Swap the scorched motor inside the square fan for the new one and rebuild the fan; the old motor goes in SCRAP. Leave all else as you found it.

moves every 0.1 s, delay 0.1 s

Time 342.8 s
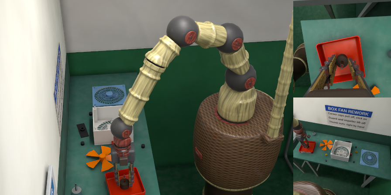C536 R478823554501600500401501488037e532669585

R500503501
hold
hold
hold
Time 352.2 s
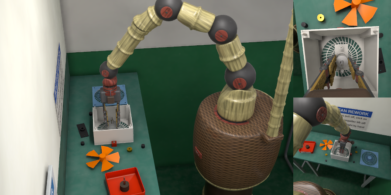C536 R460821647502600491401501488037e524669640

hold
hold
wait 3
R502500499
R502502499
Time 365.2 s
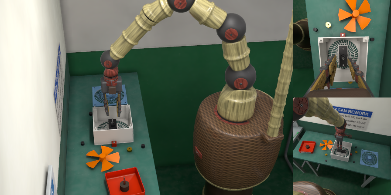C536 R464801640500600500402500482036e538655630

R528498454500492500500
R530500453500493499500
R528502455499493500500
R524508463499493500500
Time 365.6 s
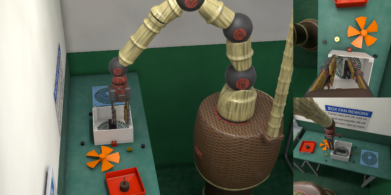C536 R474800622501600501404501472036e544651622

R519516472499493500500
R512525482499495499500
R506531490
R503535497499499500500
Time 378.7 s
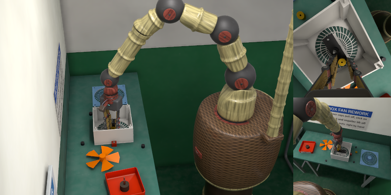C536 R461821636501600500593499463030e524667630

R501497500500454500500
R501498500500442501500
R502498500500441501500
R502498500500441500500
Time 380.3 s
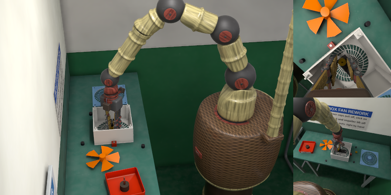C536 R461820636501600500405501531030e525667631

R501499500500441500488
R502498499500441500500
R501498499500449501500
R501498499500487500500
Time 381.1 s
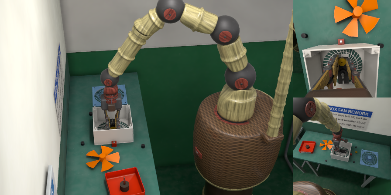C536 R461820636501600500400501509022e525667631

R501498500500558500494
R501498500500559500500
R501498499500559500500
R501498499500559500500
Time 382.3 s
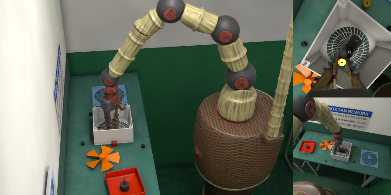C536 R461821636501600500584500554022e525667631

R501499499500559500500
R501499499500558500500
R501499500500555500510
R501499500500536500508
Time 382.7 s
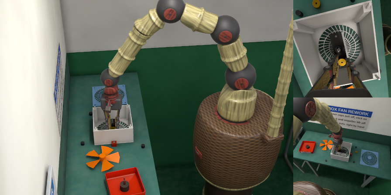C536 R461821636500600500597500475022e525667631

R501499500500515500500
hold
hold
hold
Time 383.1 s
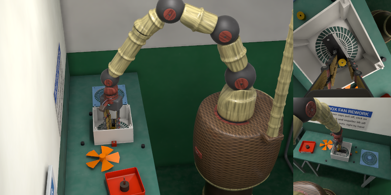C536 R461821637501600500593499463030e525667631

hold
hold
hold
R501498499500477500500
R501498499500454500500
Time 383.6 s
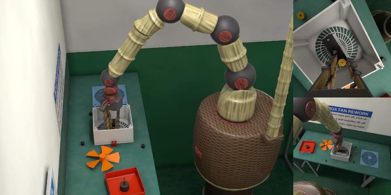C536 R461821637501600500596499473030e525667631

R501498499500442500500
R501498500500442500500
R501498500500441500500
R501498500500441501500
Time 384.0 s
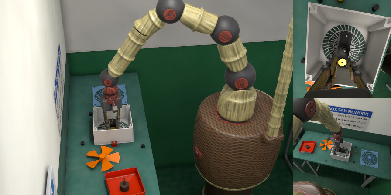C536 R461821636501600500586499552030e525667631

R502498499500441501500
R502498500500442500500
R501498500500441500500
R501498500500441500500
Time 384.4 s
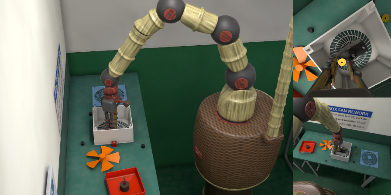C536 R461821637501600500519500598030e525667631

R501498499500441500500
R501498499500441500500
R501499499500442501500
R501499500500442501500
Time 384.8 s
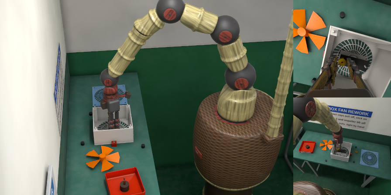C536 R461821636501600500441501580030e525667631

R502498500500441500500
R501498500500441500500
R501498499500441500500
R501498499500441500488
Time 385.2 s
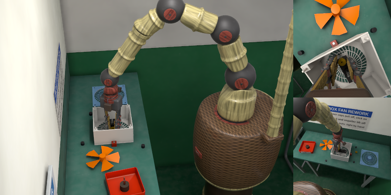C536 R461821636501600500401501510030e525667631

R501498499500441501500
R502498500500449501500
R502499500500488500500
R501498500500530500500
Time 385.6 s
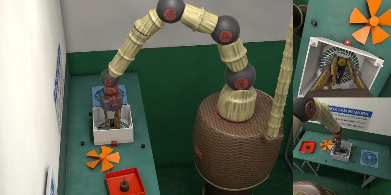C536 R461821636501600500412501453024e525667631

R501499499500554500500
R501499500500559500500
R501499500500559500494
R501499500500558500500
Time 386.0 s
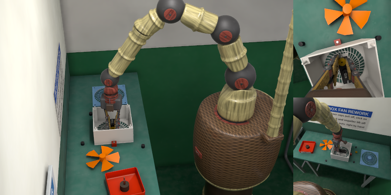C536 R461821636501600500404501529022e525667631

R501499500500558500500
R501499500500559500500
R501499500500559500500
R501499500500559500500
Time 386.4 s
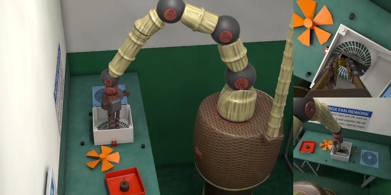C536 R461821636500600500457500590022e525667631

R501499500500559499500
R501499500500559499500
R501499500500559500500
R501499500500558500500
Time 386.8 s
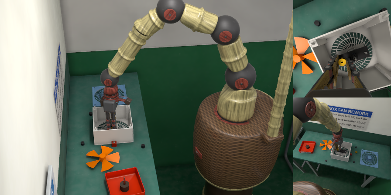C536 R461821636501600500538500593022e525667631

R501499500500558500500
R501499500500559500500
R501499500500559500500
R501499500500559500500
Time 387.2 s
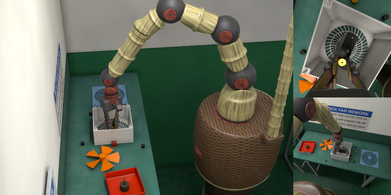C536 R461821636500600500594500535022e525667631

R501499500500559500500
R501499500500555499510
R501499500500536499508
R501499500500515500500
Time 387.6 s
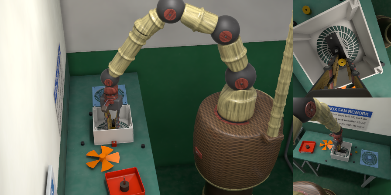C536 R461821636501600500594499465022e525667631

hold
hold
hold
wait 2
R501498499500477500500
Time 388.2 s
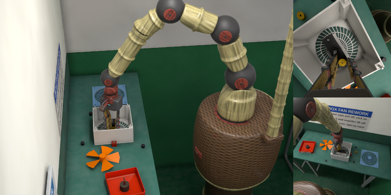C536 R461821637500600500593499463030e525667631

R501498499500454500500
R501498499500442500500
R502498500500441500500
R502498500500441500500
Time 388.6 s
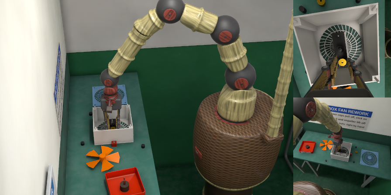C536 R461821636501600500597499523030e525668631

R502498500500441501500
R501498499500441501500
R501498499500441500500
R501498500500442500500
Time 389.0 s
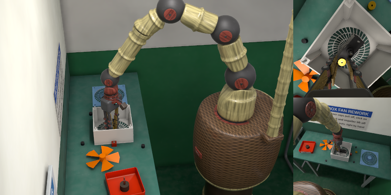C536 R461821636501600500548500588030e525667630

R501498500500442500500
R501498500500441501500
R501498499500441501500
R502499499500441500500
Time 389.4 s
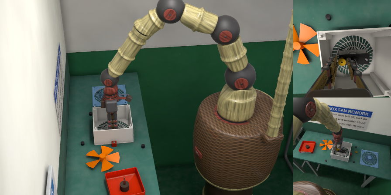C536 R461821636500600500468500595030e525667631

R501498500500441500500
R501498500500441500500
R501498500500442501500
R501499499500442501500
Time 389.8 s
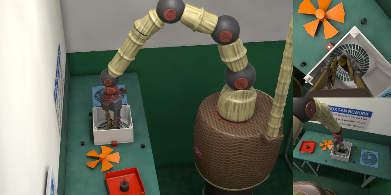C536 R461821637501600500408501540030e525667631

R501498499500441500488
R501498500500441500500
R501498500500449500500
R502499500500487500500
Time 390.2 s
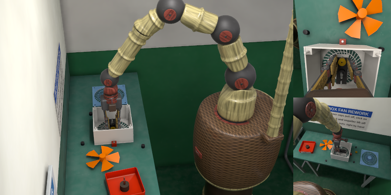C536 R461821637501600500408501460030e525668631

R502498499500529500500
R502498499500554500500
R501498499500559500500
R501498499500559500500
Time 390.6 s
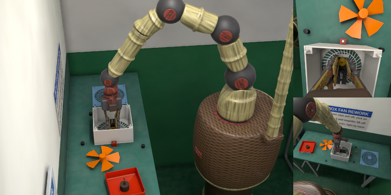C536 R461821637501600500400501499022e525668631

R501498499500559500495
R501498499500559500500
R501498499500559500500
R501498499500558500500
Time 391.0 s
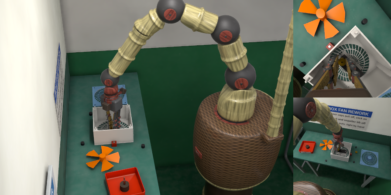C536 R461821637500600500432501573022e525667631

R501498499500558499500
R501498499500559499500
R501498500500559500500
R501498500500559500500
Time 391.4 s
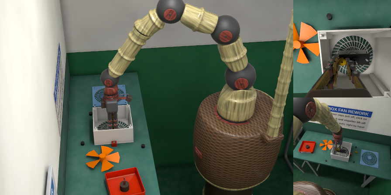C536 R461821636501600500507500600022e525668631

R501498500500559500500
R501498500500559500500
R501498500500559500500
R501498500500558500500
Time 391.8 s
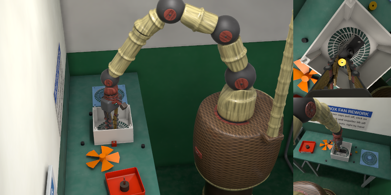C536 R461821636501600500579500562022e525667631

R501498500500558500500
R501498500500559499500
R501498500500555499510
R501498500500536500508
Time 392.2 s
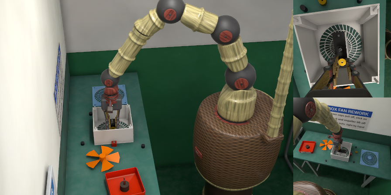C536 R461821636501600500599499484022e525668631

R501498500500515500500
hold
hold
hold
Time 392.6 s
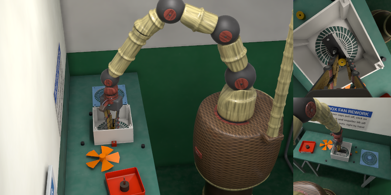C536 R461821636500600499593499463027e525667631

hold
hold
hold
R502499499501479500500
R502499500500457500500
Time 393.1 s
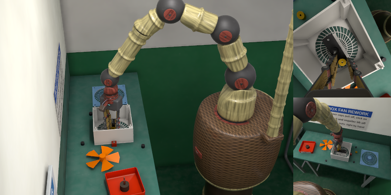C536 R461821636501600500596499472030e525668631

R501498500500446500500
R501498500500446500500
R501499499500446500500
R502499499500445500500
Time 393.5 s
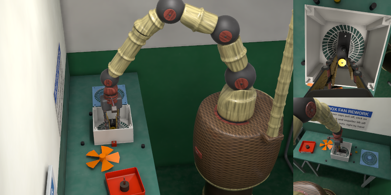C536 R461821637501600500589499546030e525668631

R501498499500445501500
R501498500500445500500
R501498500500446500500
R501498500500446500500
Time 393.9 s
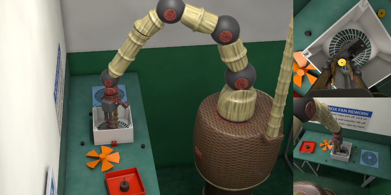C536 R461821637501600500531499595030e525668630

R502499499499446500500
R501498499500445500500
R501498500500445501500
R501498500500445501500
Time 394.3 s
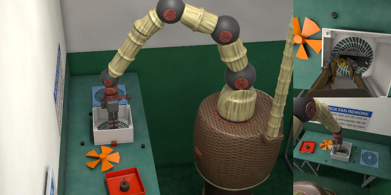C536 R461821636501600500456500590030e525668630

R502499500500446500500
R501498499500446500500
R501498499500446500500
R501498499500445500483
